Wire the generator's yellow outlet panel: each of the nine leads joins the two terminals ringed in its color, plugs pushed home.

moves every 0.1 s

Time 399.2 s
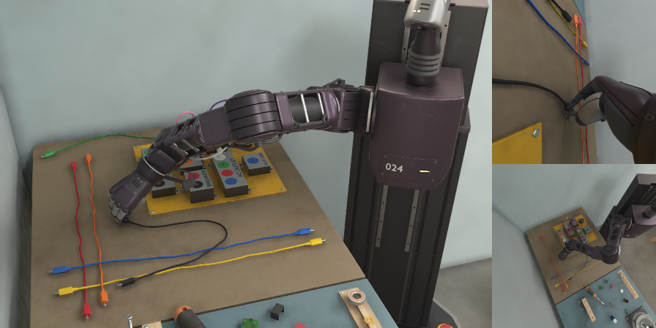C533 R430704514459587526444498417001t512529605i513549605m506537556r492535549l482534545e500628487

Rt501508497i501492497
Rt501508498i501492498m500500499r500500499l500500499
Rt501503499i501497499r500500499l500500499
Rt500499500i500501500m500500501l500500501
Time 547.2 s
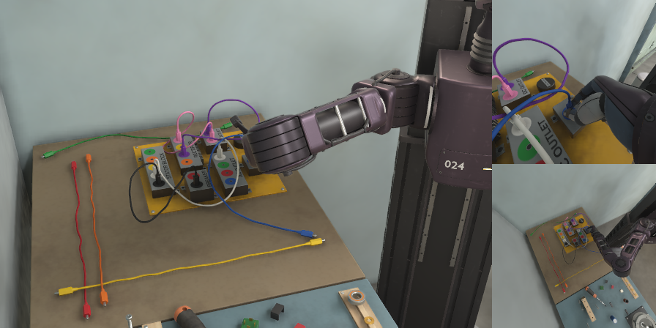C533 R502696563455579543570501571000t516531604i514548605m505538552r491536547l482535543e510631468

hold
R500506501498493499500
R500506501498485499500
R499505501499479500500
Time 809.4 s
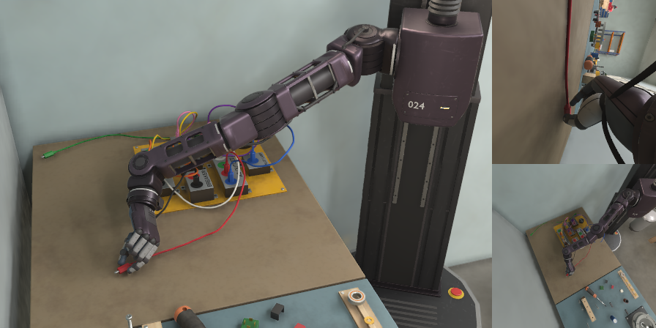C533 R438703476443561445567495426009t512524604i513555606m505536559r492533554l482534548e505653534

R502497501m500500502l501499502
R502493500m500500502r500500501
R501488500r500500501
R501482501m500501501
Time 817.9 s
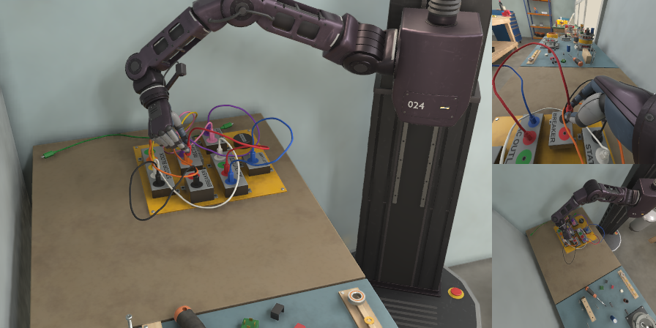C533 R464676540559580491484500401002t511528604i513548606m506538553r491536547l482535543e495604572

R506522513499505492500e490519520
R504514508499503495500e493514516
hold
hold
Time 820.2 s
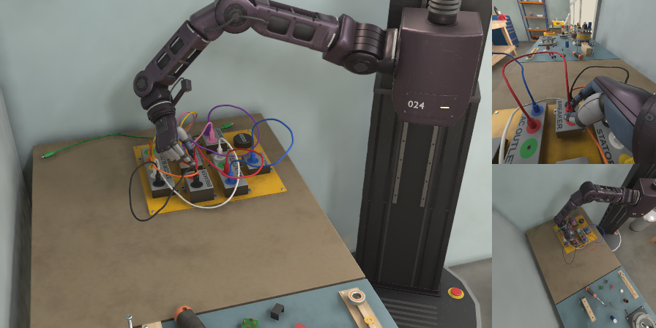C533 R467686543561578488480500402003t512527605i513548606m506537555r491536549l482534545e492611578

hold
Rm500500501r500499501l500500501
R500501499501500499500t501511497i502489496
R497503497502500498500t501512497m500500499r500500499l500501499
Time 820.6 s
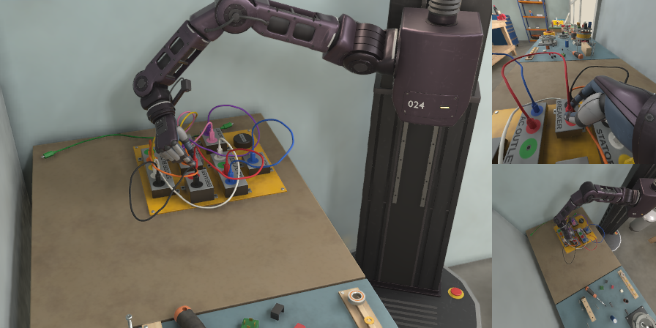C533 R467687543561578488480501402002t512528605i513548606m506537556r491535550l482534545e492611577

R496506497502500497500i502488496m500500498
R497508498r500501498
R500508500t501512496m500501498l500500499
R501507500
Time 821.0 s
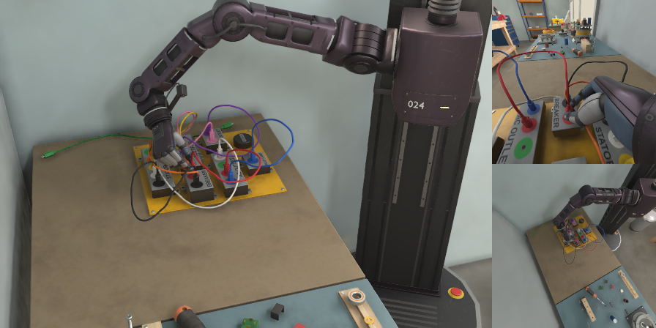C533 R465689543563577489480503402002t513528605i513548606m506538554r491536548l481535544e491615577

R501505500
R501506500t501513496i502487495r500501499
Rt501516495i503485494
Rt500518494i503482493
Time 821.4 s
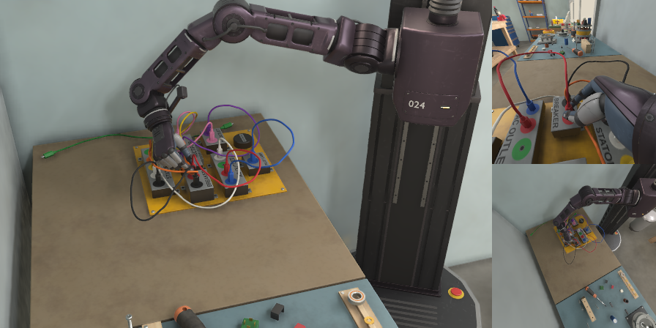C533 R465690542563577489480502402002t515529605i515548606m506538553r491536547l481535543e491616577

Rt500519493i503480491
Rt499521492i501478490
Rt499523490i500476488
Ri502476488
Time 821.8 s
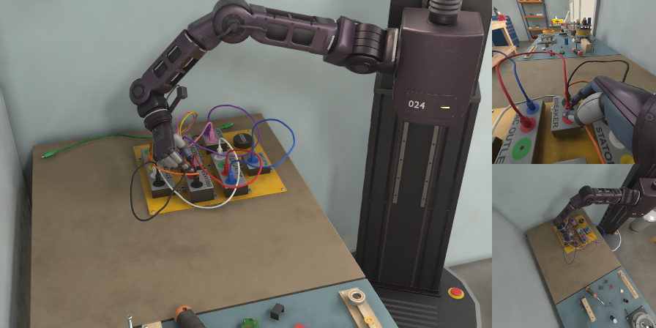C533 R465690542563577489480502402001t516530604i515548606m506538553r491537547l481535543e491616577

hold
hold
hold
hold
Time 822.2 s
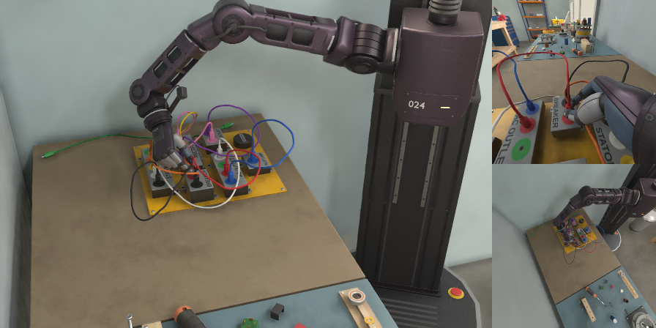C533 R465690542563577489480502402000t516530604i513549606m506538553r491537547l481535543e491616577

R501504502501496500500t500525488i505472485
R501504501501491500500t501531483i507466479e497513501
R501504501500488500500t501532482i507465478e496517503
R501504502500491500500e497515510
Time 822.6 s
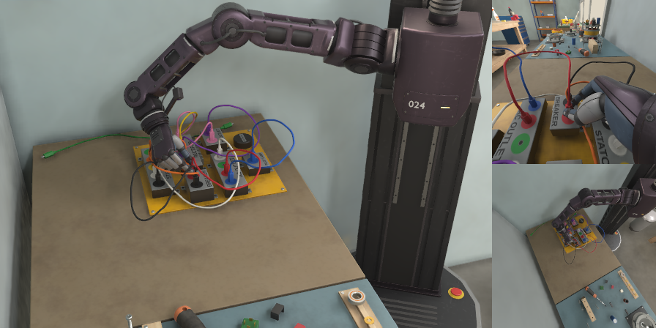C533 R465691542564577496491502400000t517532604i514549606m506538553r491537547l481535543e490620577

R501504503501501500500e499504512
R501504504501511500500
R502504505501518500500
R502504505500521501500
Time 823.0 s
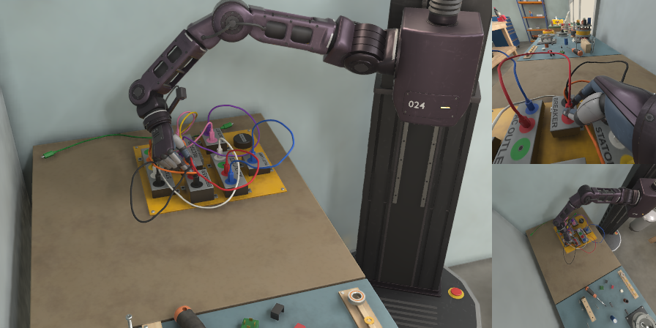C533 R465691542563576487477502403000t518532604i514549606m506538553r491537547l481535543e490618581

R503504506501522501500e506479501
R503504506501523500500e506480496
R503504506501523500500
R503504505501520500500
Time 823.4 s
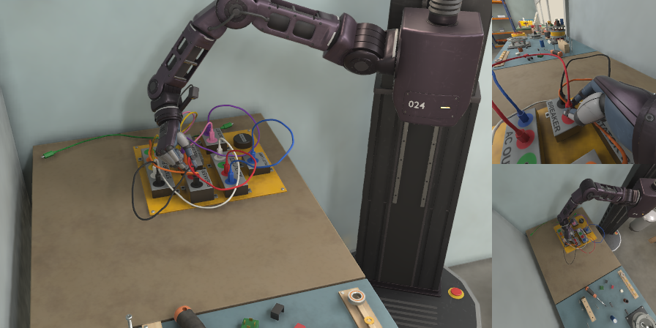C533 R465691543556576468450501414000t517532603i514549606m506538553r491537547l481535543e493609581

R502504503501507500500
R502504501501492500500
R501505500501482500500
R501505500501479500500
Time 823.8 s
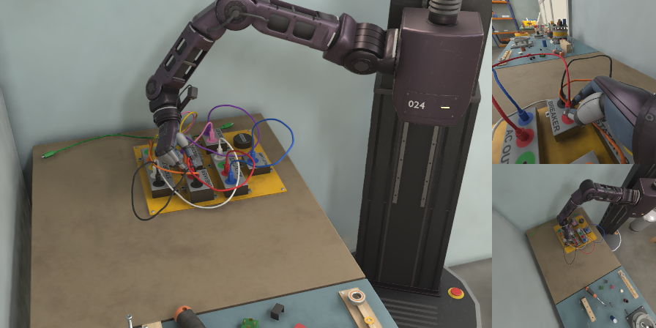C533 R465691542559577474458501409000t518532603i513549606m506538553r491537547l481535543e493610580

R501504500501479500500
R502504501501480500500
R502504502501486500500
hold
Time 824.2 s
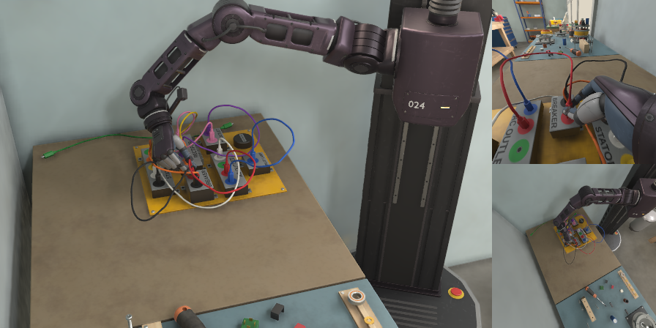C533 R465691542563577488479501402000t519533603i513549606m506538553r491537547l481535543e491617578

hold
hold
R503502504t498525487i507468483l500500499
R503501504t497522490i506472486
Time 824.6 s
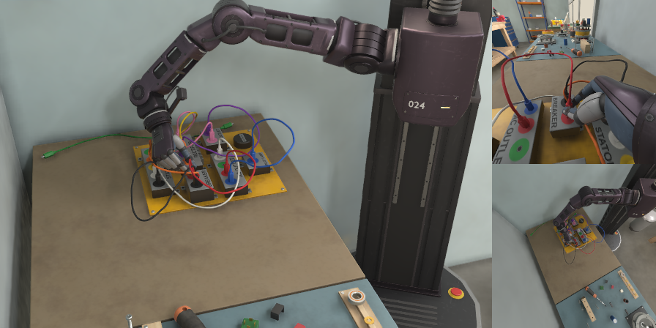C533 R465691542563577488480501402000t519533603i513549606m506538553r491537547l481535543e491617578

R503500505t497519492i505475488
R502499505t496517493i504476490
Rt496516494i504478491
Rt497516494i504479492
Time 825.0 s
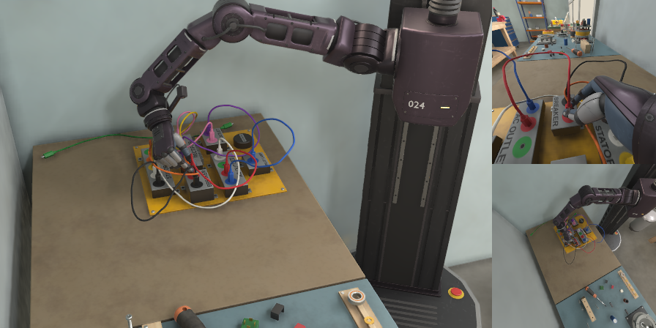C533 R465690543563577488480502402000t516530604i514549606m506538553r491537547l481535542e491616578

R502501501501500500500t498516494i503480492
hold
Rt498516494i503481493
Ri503482493
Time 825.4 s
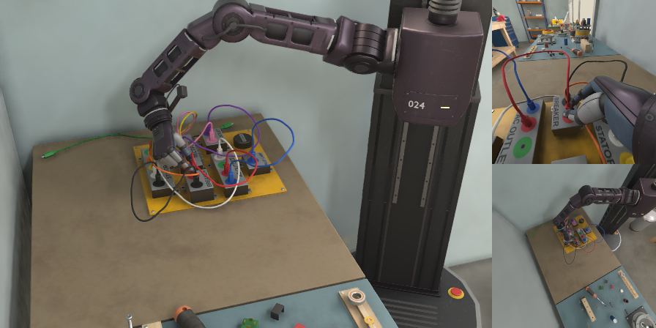C533 R465690543563577489480502402001t516530605i518548607m506538553r491537547l481535542e491616578

R501502502501497500500t500524489i504474487r500499501l501500501
R501502500500493500500t503534482i499466479
R501503498500489500500t506534481e497516501
R502505498500487501500i504466478r500500499e496518506
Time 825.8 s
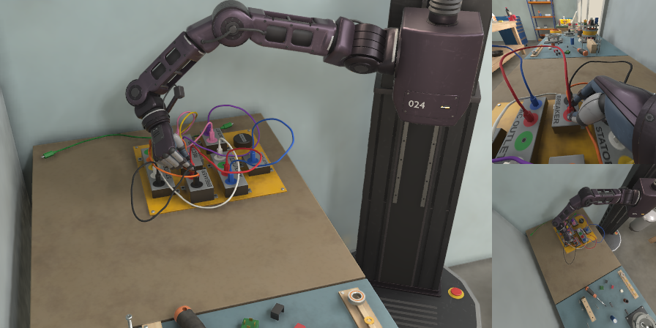C533 R465690543564576494488502401000t507530604i515545606m506538553r492536548l482535543e490619577

R501505499501494501500t510535481i506466478e497511509
R501505500501506500500e500499512
R502505501500517500500
R502505501500522500500
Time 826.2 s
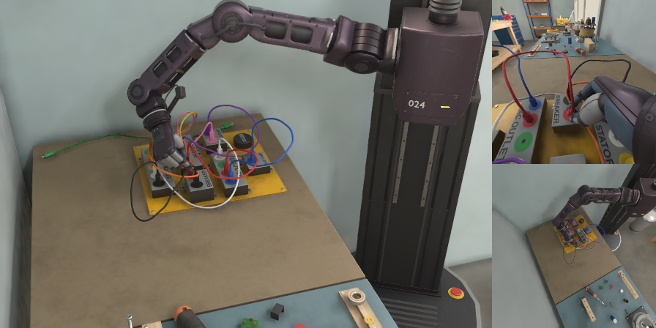C533 R465691544563577489481502402000t500530603i515540604m506538553r492536547l482535543e490618581

R502505502500523500500e506480502
R503504501500523500500e506481498
R503502502500523500500t515518491i503485488e506481498
R503499502500522500500t507508496i499503503r500501500l500501499
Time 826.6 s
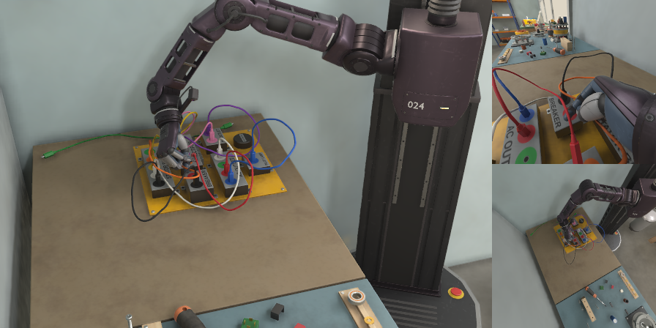C533 R466692544558576471452503412000t509551595i519518590m506540552r492536547l482535543e493610581

Rt507510495i499501502
R501499500500501501500i500499500m500498500
Ri501497498
R500500499t505512493i501495496
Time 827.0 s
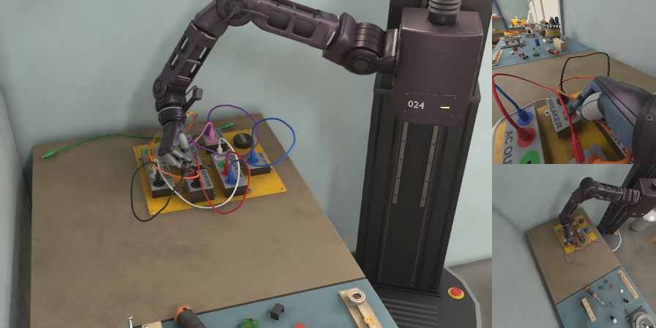C533 R466692544556577468448502415000t510551596i519520593m505540553r492537547l482536542e493608582

Rm500498500
hold
hold
Rm500498500
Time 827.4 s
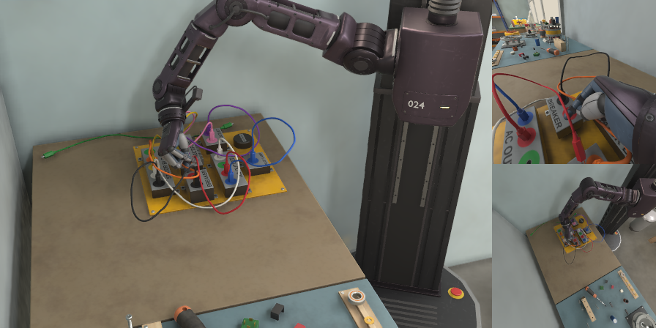C533 R466692544556577468448502414000t510552596i518520594m505540553r492537547l482536542e493608582

hold
hold
Rm500499500
Rt504507496i500499500r500499501l500500501e499502495
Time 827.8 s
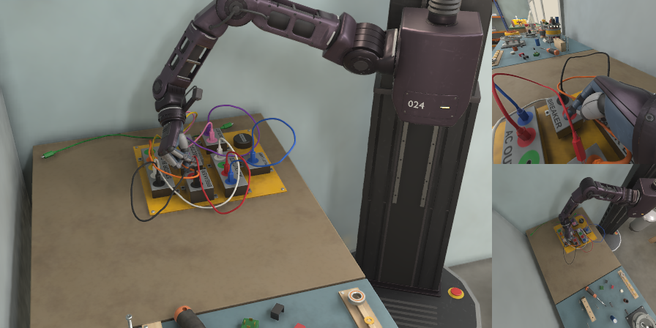C533 R466692544556577468448502414000t510552596i518520594m505541554r492537547l482536542e493608582

R501499499t501495503i498514508m500497504r500498505l501498504
R500499499t502481508i496526510m500495506r500498507l501498504e499502493
Rt502478508i496523509m500497506r500499504l501498505e499502496
R500499499i498521507r500500502
